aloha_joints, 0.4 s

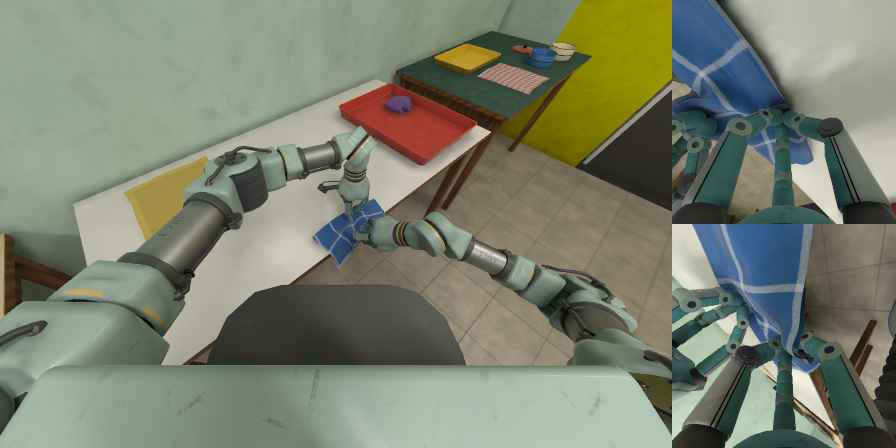R joints 34 43 -59 123 -157 63 59, 461 -71 26, 45 58 -68, -89 26 -37, 0, tips 0 -4 149, 11 7 148, -6 5 148. L joints 76 -1 -89 60 -134 100 71, 555 -51 21, 0 0 -100, 76 65 0, 2, tips 0 7 146, 8 -4 147, -8 -7 148. Torso joints 333. Base. Head 0 54. Camera 99 -2 587, 58 0 -82, 0 -100 0
[1.323, -0.020, -1.561, 1.045, -2.336, 1.749, 1.239, 0.01, 0.000, 0.007, 0.146, 0.008, -0.004, 0.147, -0.008, -0.007, 0.148, 0.599, 0.753, -1.025, 2.141, -2.739, 1.097, 1.023, 0.00, 0.000, -0.004, 0.149, 0.011, 0.007, 0.148, -0.006, 0.005, 0.148, 0.333, 0.000, 0.000, 0.000, 0.001, 0.950]

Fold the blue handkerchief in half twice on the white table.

[1.372, 0.042, -1.543, 1.158, -2.330, 1.823, 1.345, 0.44, 0.000, 0.040, 0.146, 0.034, -0.019, 0.146, -0.034, -0.020, 0.146, 0.600, 0.753, -1.025, 2.142, -2.740, 1.099, 1.024, 0.00, 0.000, 0.009, 0.142, -0.005, -0.003, 0.139, 0.008, -0.005, 0.139, 0.333, 0.000, 0.000, 0.000, 0.001, 0.949]
